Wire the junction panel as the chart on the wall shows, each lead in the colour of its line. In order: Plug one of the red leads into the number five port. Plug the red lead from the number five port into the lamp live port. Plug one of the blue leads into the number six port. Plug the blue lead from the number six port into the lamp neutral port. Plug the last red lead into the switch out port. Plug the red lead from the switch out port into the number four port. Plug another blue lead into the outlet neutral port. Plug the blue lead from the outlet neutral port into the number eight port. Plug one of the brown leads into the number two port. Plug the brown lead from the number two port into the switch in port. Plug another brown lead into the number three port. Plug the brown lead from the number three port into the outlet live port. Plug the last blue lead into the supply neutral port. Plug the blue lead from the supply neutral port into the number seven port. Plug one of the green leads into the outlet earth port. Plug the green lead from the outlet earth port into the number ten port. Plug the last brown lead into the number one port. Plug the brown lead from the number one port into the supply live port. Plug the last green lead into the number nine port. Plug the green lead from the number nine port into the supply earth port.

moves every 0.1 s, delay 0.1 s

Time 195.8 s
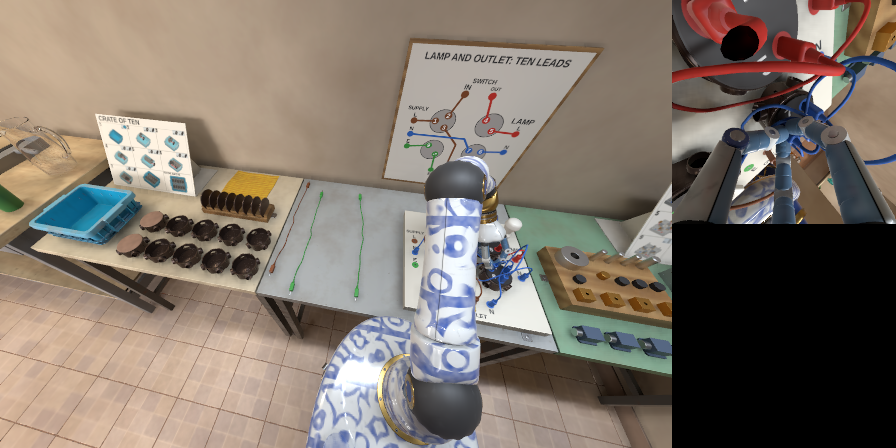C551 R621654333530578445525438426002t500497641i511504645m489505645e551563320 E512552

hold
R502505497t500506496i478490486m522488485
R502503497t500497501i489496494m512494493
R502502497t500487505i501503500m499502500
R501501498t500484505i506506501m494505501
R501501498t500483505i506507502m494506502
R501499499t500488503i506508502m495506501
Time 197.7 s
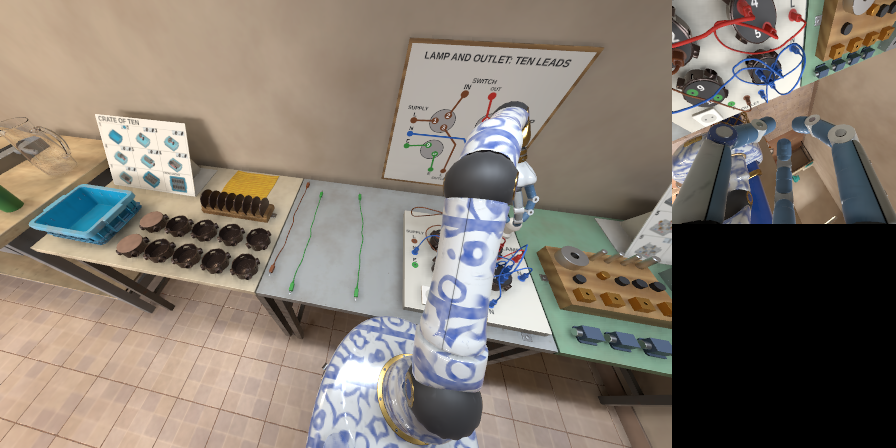C552 R617607343525579444559442444023t500480646i517510646m484509646e553554312 E512552

R474462501489475524500
R456487497490475525500
R448512494491475525500
R447530492491475526500
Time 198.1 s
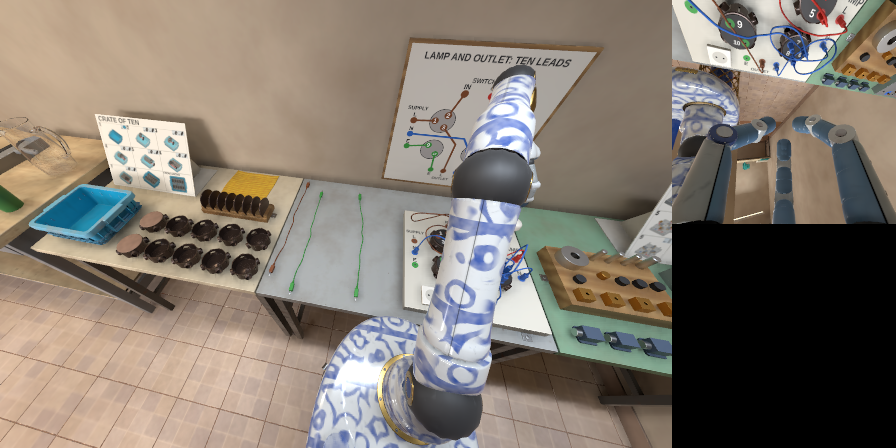C552 R604594343519579442591463480023t500480646i517510646m483510646e554551309 E512552

R448538492491475527500
R447539492492475527500
R447539491494476527500
R447540491495476527500
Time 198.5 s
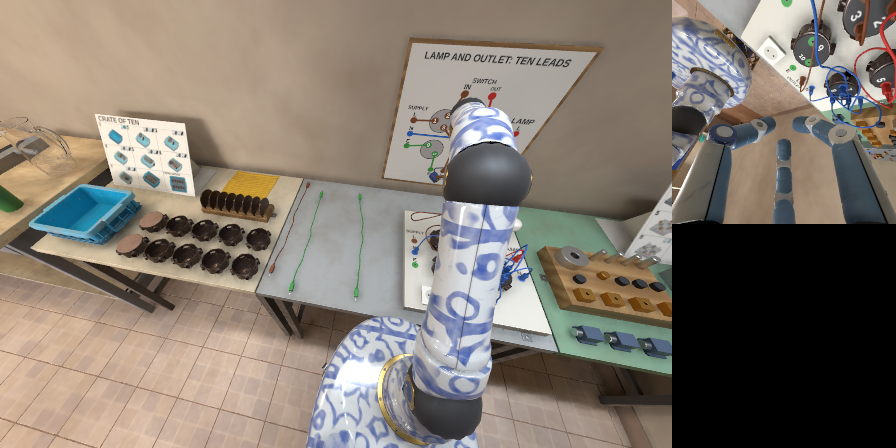C552 R581610339512577438598500519023t500480646i517510646m483510646e547545303 E512552

R448539492496475527500
R448539492496475527500
R447540491496476528500
R447540491497476528500
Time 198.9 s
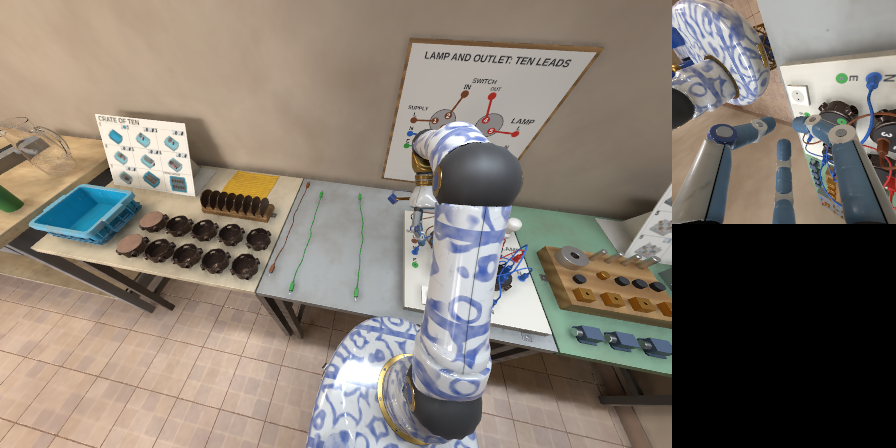C551 R559627336506576436577537551023t500480646i517510646m483510646e543544303 E512552

R447539491498476528500
R447539491498476528500
R448540491499476529500
R450540492499478527500
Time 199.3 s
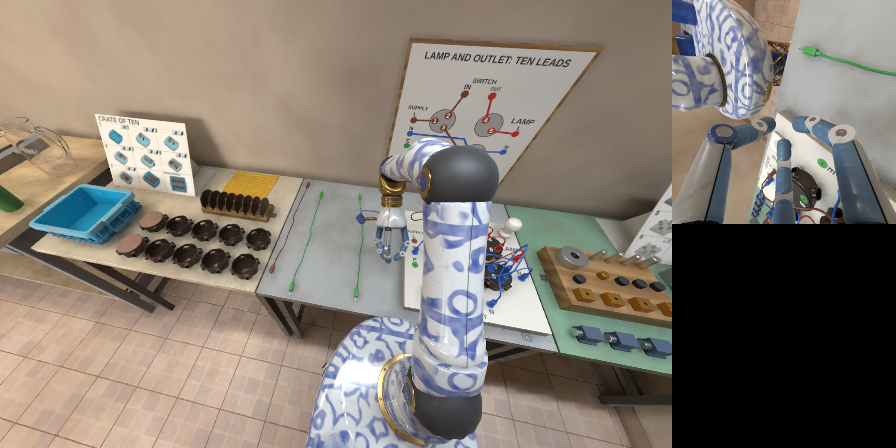C551 R536644332499575433534563570023t500480646i517510646m483510646e541548307 E512552

R456538493500486518500
R464536494501494508500
R478529495
R490521497
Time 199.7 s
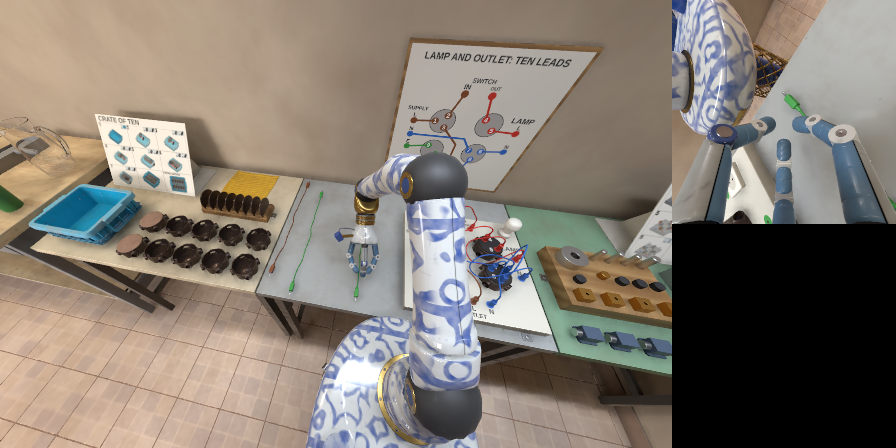C552 R518659329495574432507568573023t500480646i517510646m483510646e537555314 E512552

R497512499
R499505500
hold
hold
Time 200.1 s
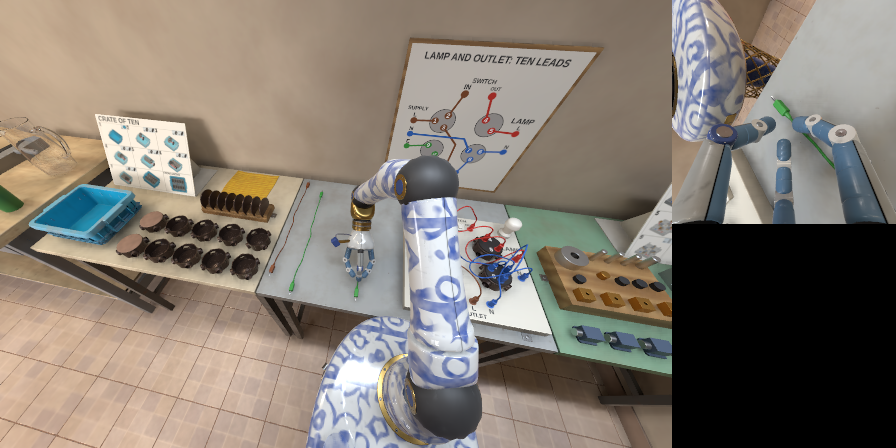C551 R517664329495574433507567574023t500480646i517510646m483510646e536558317 E512552

hold
R498504486500505500500
R497510474500509500500
R497513475500507500500
R498514484
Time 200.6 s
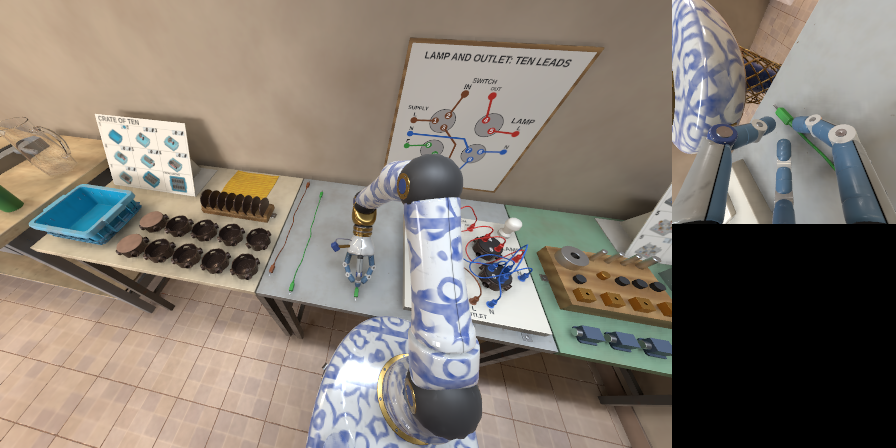C552 R516666323490574433512567573023t500480646i517510646m483510646e537556315 E512552

R499512492
R499508496
hold
R500502499m499502501
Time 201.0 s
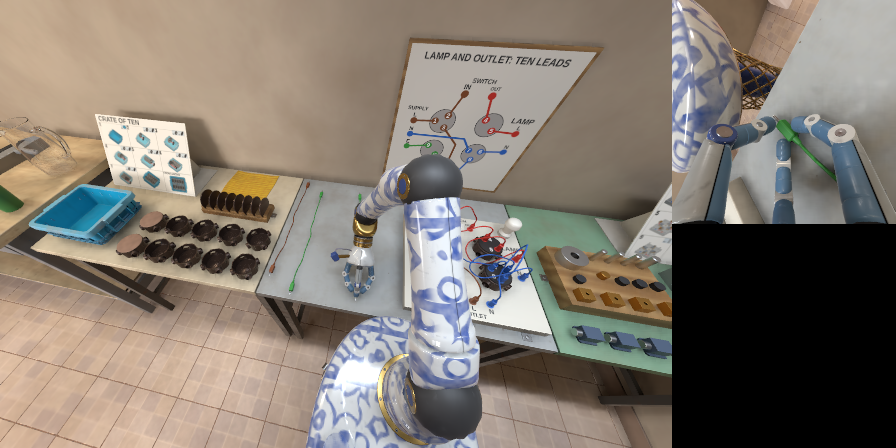C551 R515671319489574434513567573022t500480646i516508645m483508646e537557316 E512552

Ri502503502
Ri502504502m499503502
Rt500503500i500503502m501502502
Rt500505500i497501501m506499501
R500502499i497500501m504500501
R500503499t500505500i496500501m505499500
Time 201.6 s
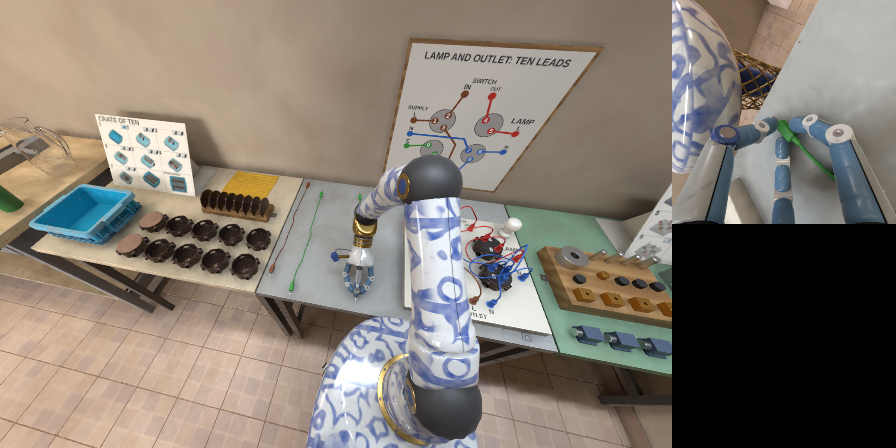C551 R515671319489574434513567573016t500484647i515506646m486506646e537557316 E512552

R500502500t500505500i501503501m500502500
Rt500501500i499503500m502502500
Rt500506496i490498495m511497494
R500500500t500515490i479491487m523490486
R500499500t500523485i469485477m531485476
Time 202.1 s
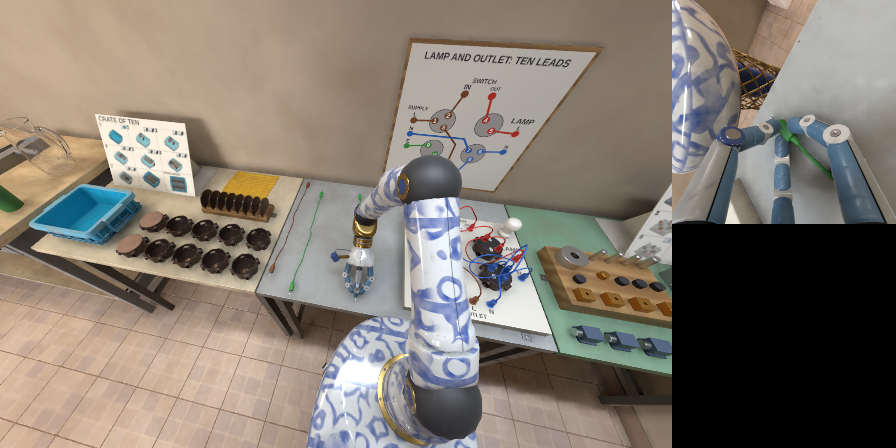C551 R515671319489574434513567573011t500488646i513505645m488504646e537558316 E512552

R500497500t500520487i470486477m530485476
R500495500t500517489m530487476
R500492500t500514491i470488477
R500487500501500500500t500513492m531487476
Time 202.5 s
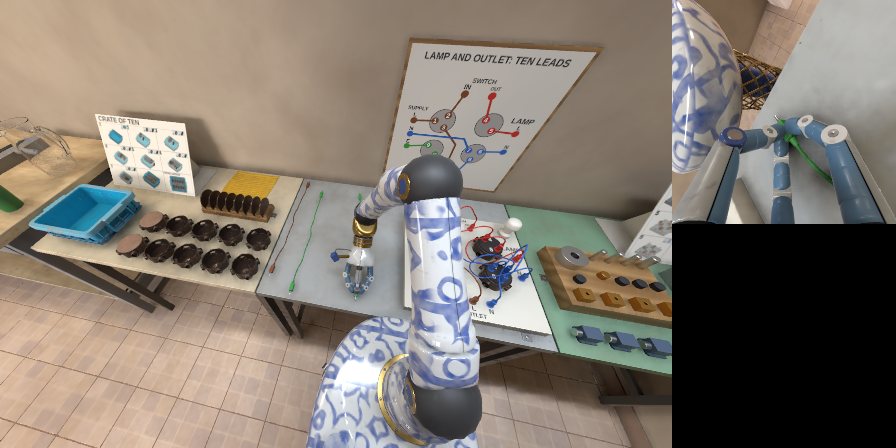C552 R515670318489574434513567573003t500494642i512503644m489502645e537557316 E512552

R500477501503499500500
R500465502505498501500
R500453502508496501500
R500446502511494501500i469489476m531488475
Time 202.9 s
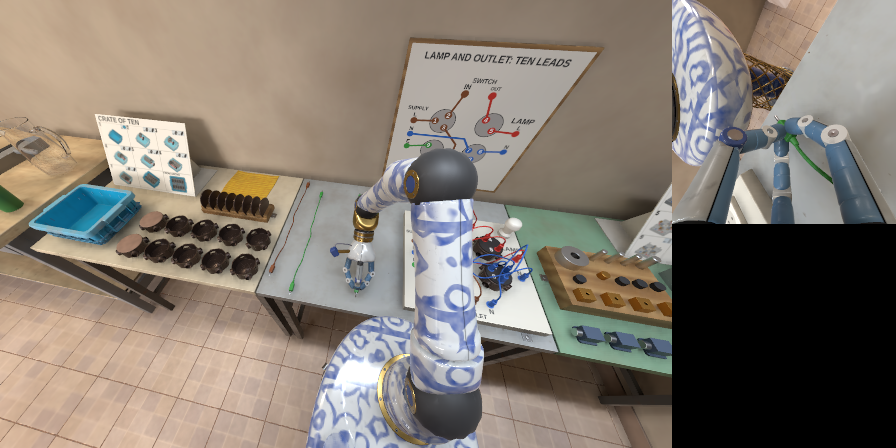C552 R515660319489577437512564576003t500494642i512503644m489502645e537549309 E512552

R499440503513492501500
R499437503514491500500
R499436504514491500500t500512493m532488475
R500435504514491500500
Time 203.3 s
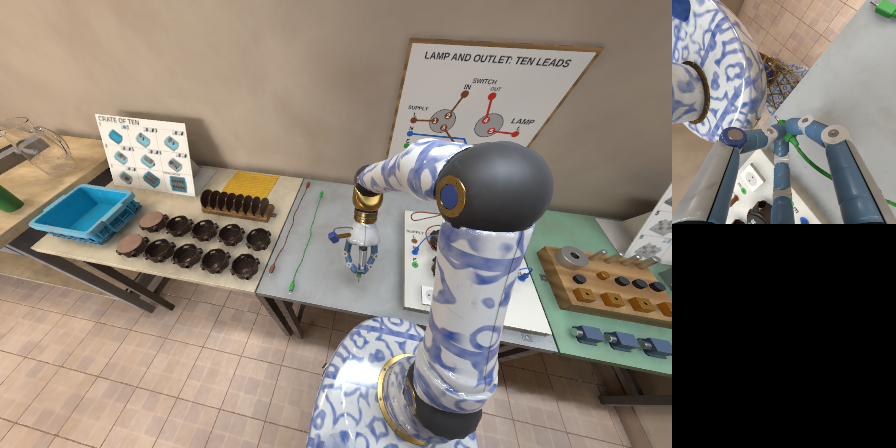C552 R515636321495588452503548588003t500494642i512503644m489503645e538534286 E512552

R500436503514491499500
R500436503513491498500i468489475m533489474
R504437505513491498500
R512440506513490498500
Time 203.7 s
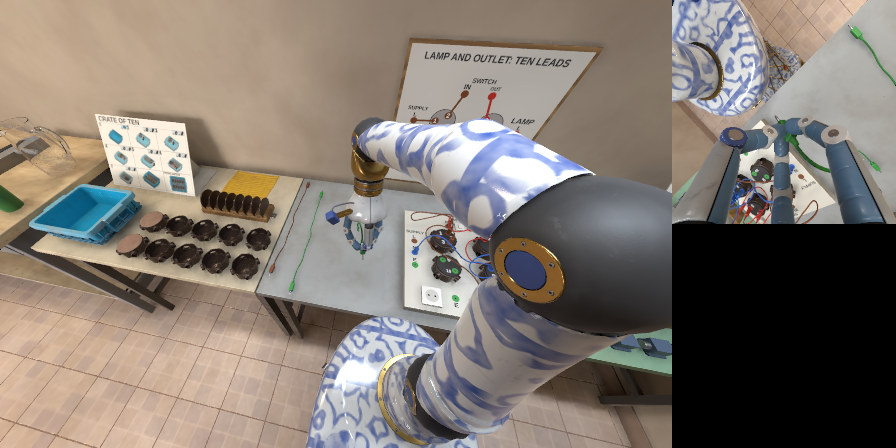C551 R515608323501596472491527596003t500495642i512503644m489503645e539527265 E512552

R529452508509489500500t500511494
R545466510504488503500
R557482512501486504500
R562494510501486504500t500510494i467489474m534489473
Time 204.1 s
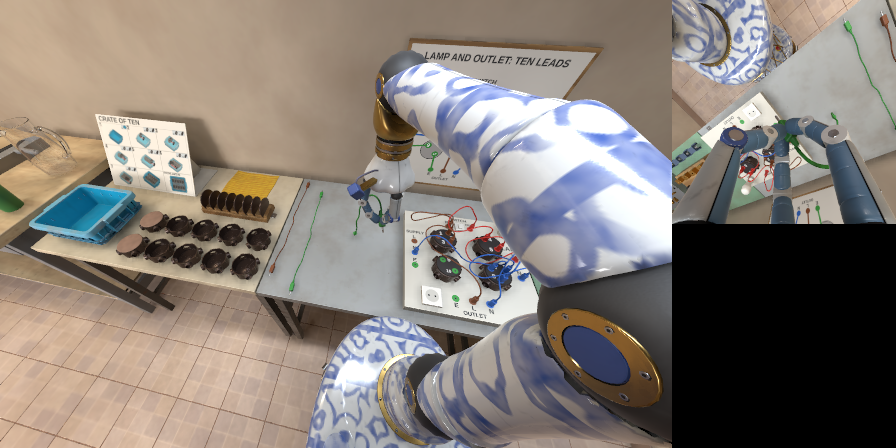C551 R527587326503599487476513596003t500495642i512503644m489503645e541526254 E512552

R564502509501486505500
R563508507502486505500
R560519501505487505500
R554530493508489507500t500509495i467490474
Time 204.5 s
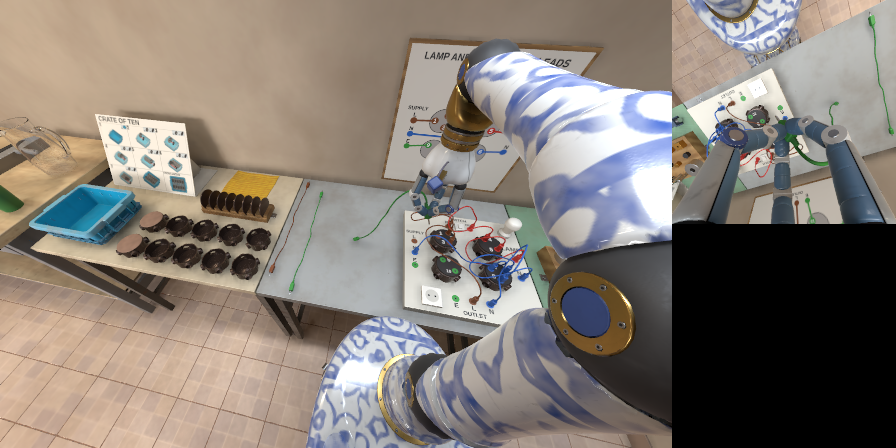C552 R553587330497599489455508589003t500495642i512503644m490503645e543526256 E512552

R545541485512491509500
R537549480515492510500
R531552477517492511500
R528553477517493511500t500508496m534490473
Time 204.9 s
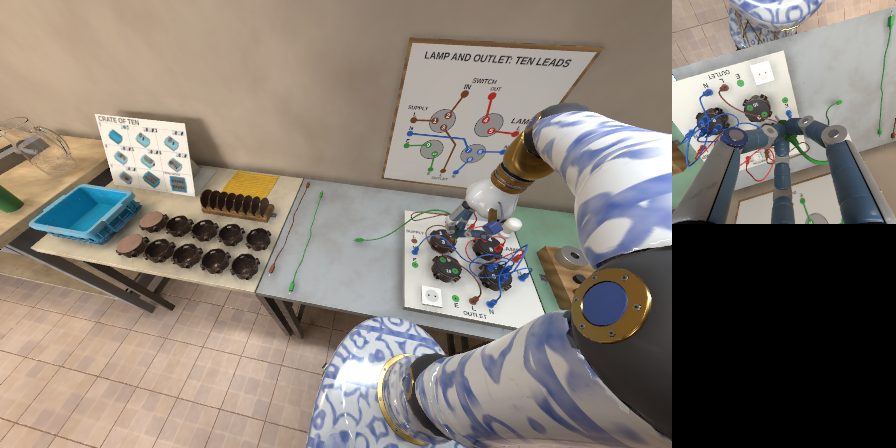C552 R573604325484599504443487581003t500495643i512503644m490503645e545526252 E512552

R528553477517493510500
R528553476518494509500
R528555476518494509500
R526555478517494508500
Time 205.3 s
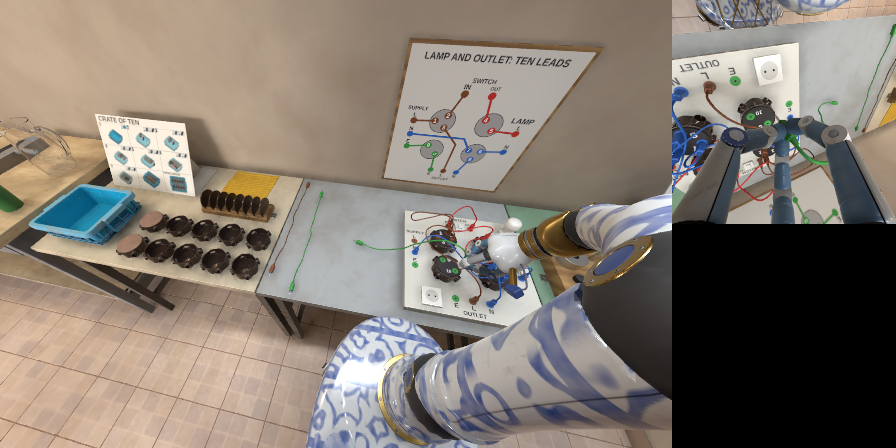C551 R584627316466590526440458567003t500494643i512503644m490503645e550527258 E512552

R521551483513496505500t500507496i466491474m534490472
R514545487508498503500
R508534492504499501500
R503523498
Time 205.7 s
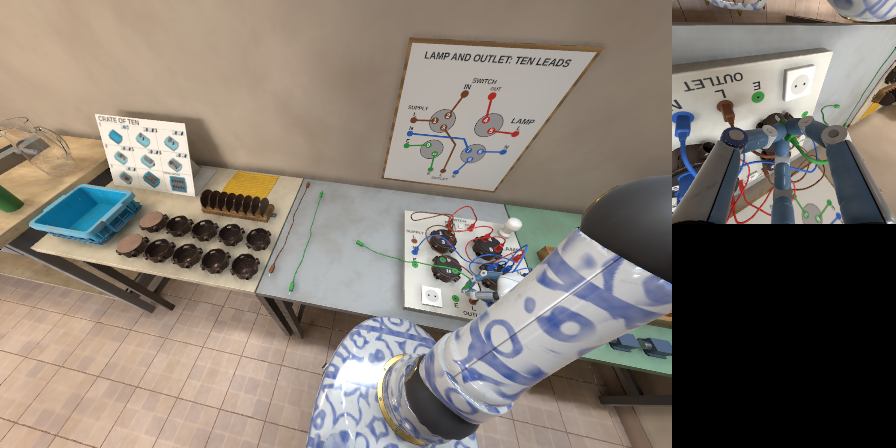C551 R593648309455580541441439553003t500494643i512504645m489503645e570535276 E512552

R500512499t500506497m535491472
R500504500500500499500
R500501500
Rt500505498
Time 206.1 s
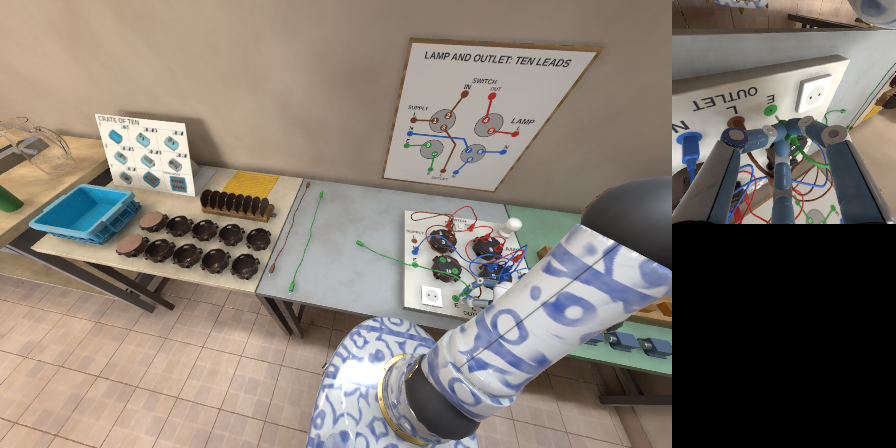C551 R594655308455579542441439552003t500494643i512504645m490503645e575538280 E512552

hold
hold
R500504503t500505498
R499508505499500499500t500504498
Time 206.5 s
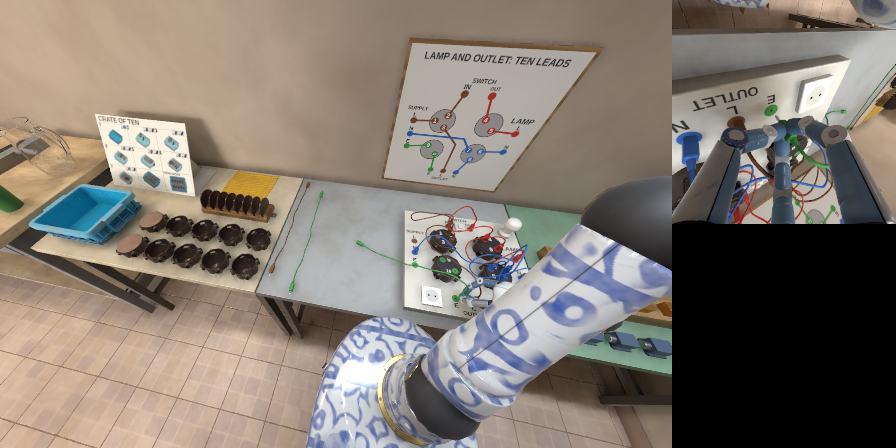C551 R594655308456579542441439552003t500494643i512504645m490503645e575538280 E512552

R499508503
R500505501t500517488i470486478m530485477
R501505500m530485476
R500507500
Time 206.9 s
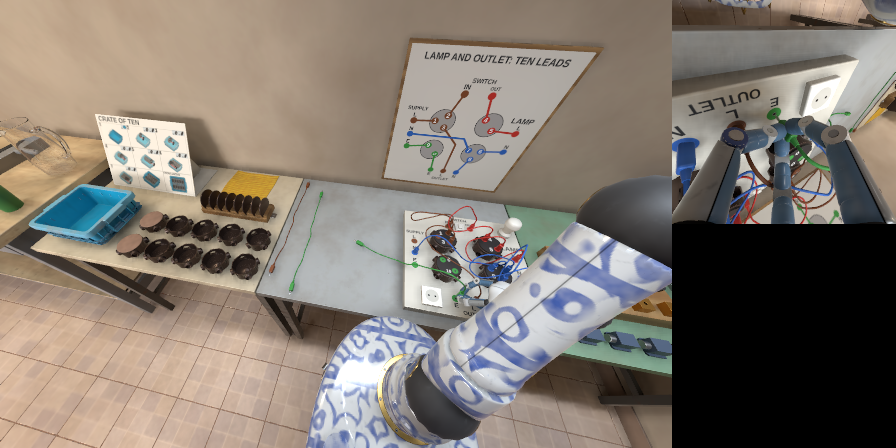C551 R593658309456580541440440553003t500495643i512503645m489503645e576540282 E512552

R499508500i470486477
R499509500m531486476
R499511501
R499511501
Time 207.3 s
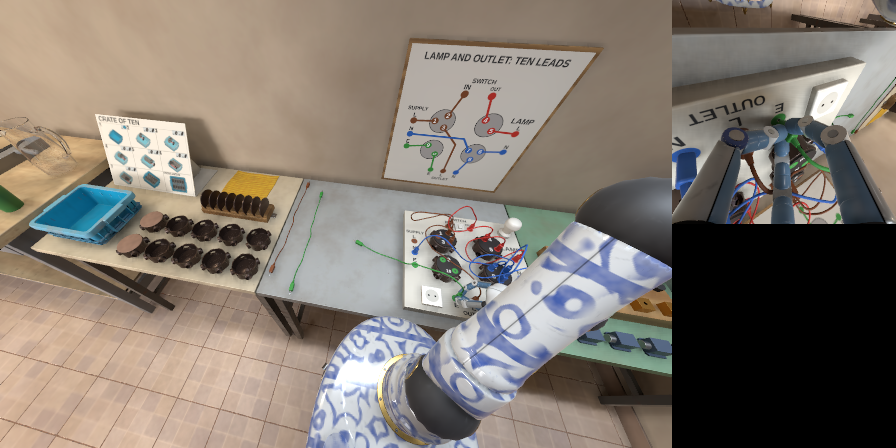C551 R593662309456580541440440553002t500496642i512504645m489503645e578542283 E512552

R499510501
R498508502
R498507502
hold
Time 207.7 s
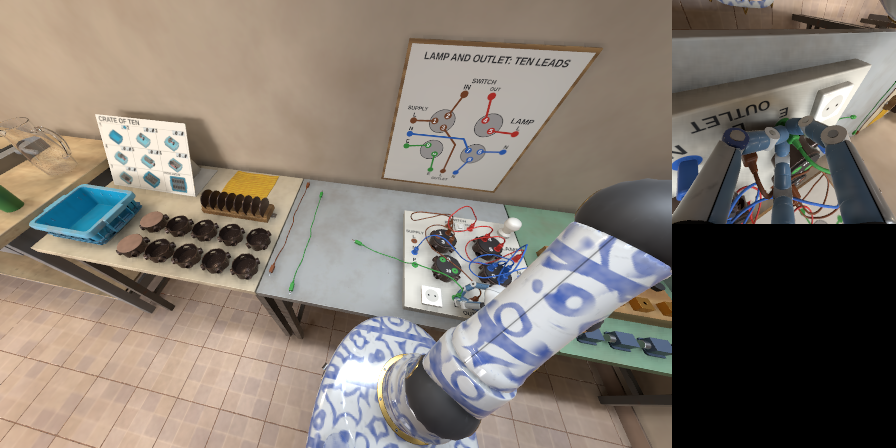C551 R594663310456580542440440553001t500498640i512504645m489503645e580543284 E512552

hold
hold
hold
R497504502t500509494i473487480m528487479
R497503502t500499500i485494491m515494490
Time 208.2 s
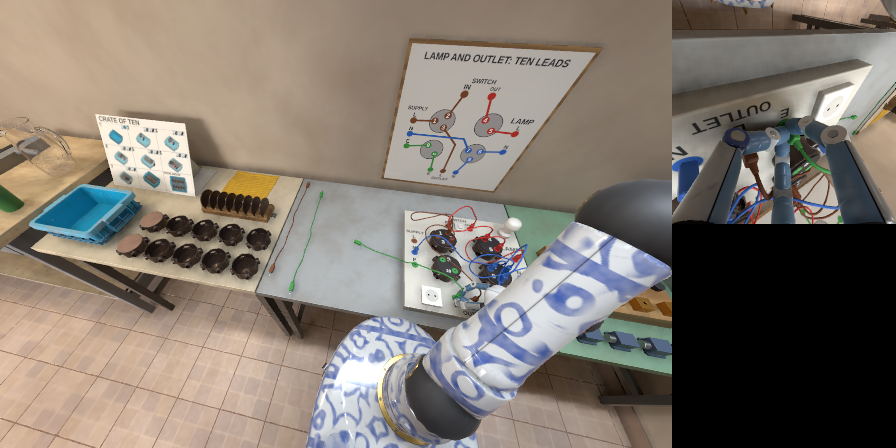C551 R594664309456580542440440553001t500499640i512504645m489503645e580543284 E512552

R498502502t500487505i500503499m500503499
R498501502t500483507i505507502m494507502
Rt500482506i506508502m493508502
R499499501i505508502m493508502
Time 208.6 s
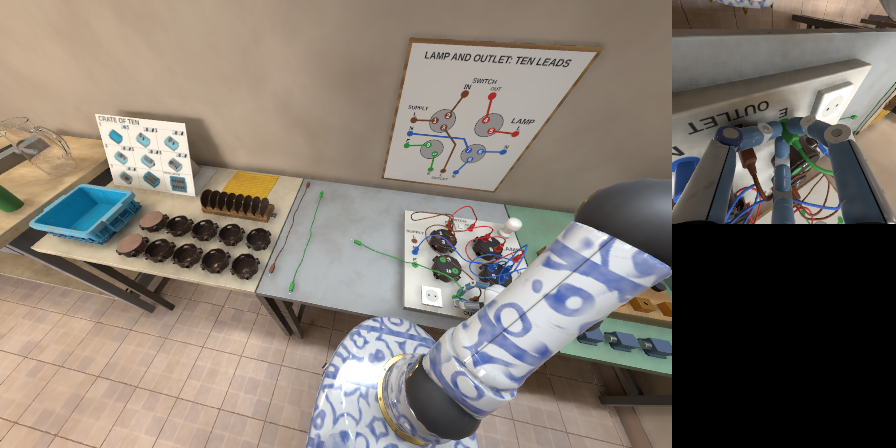C551 R593663309456580541440440553013t500488644i515507645m486506646e580543284 E512552

R501498499t500488504i503503501m497503501
R503495497t500488504i500500501m499500500
R508488493t500489504i499498500m501499500
R511479490t500491503
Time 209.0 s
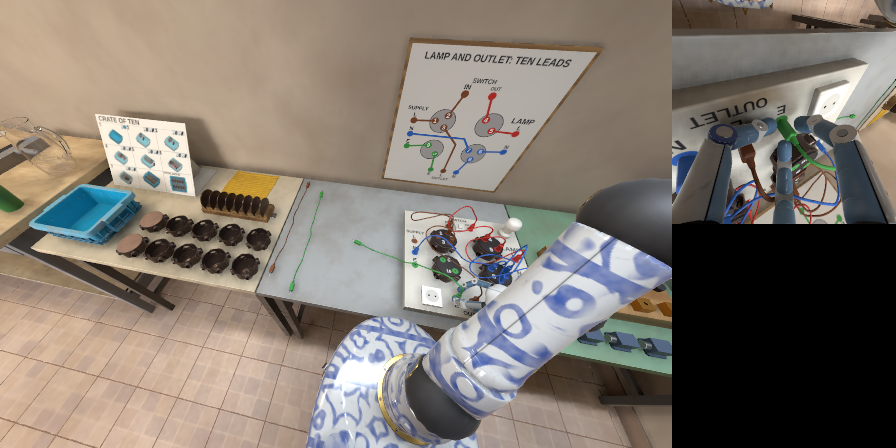C551 R594662309456580541440440553026t500480646i518511647m482511647e579542283 E512552

R511467489t500499501m501499500
R507458491499501502500t500505499
R493460495494510507500
R478469500488521513500t500504499
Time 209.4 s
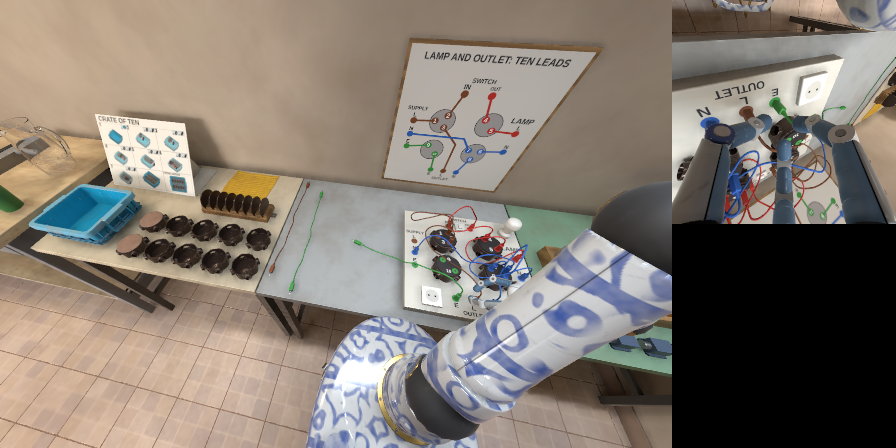C551 R598647304456580541443440556026t500477648i517510647m483510647e573536276 E512552

R466484507484528517500t500502499
R460497512481531519500
R461503519479533520500
R464503524479534520500
